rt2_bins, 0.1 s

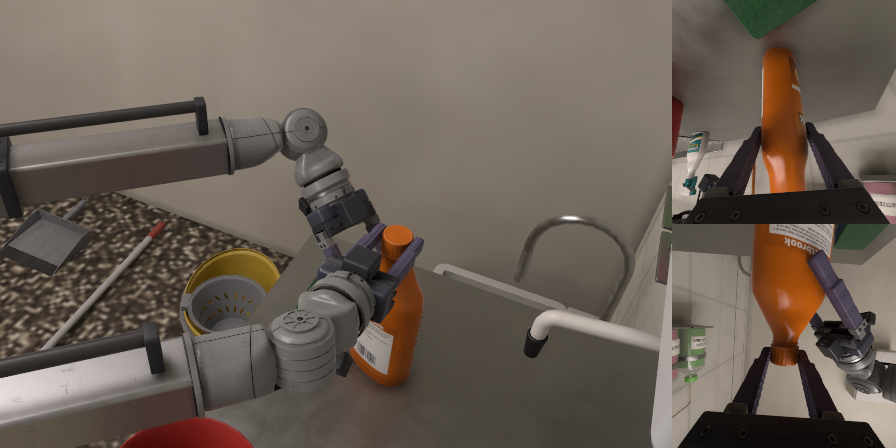R 940 -36 247, 73 66 -19, -67 74 0, 38. L 936 -19 136, 25 -71 -66, 94 34 0, 60. Camera 637 -559 793, 29 69 -66, 94 -35 5

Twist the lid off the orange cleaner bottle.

0 128 128 128 128 128 143 251 128 128 128 128 128 128 93
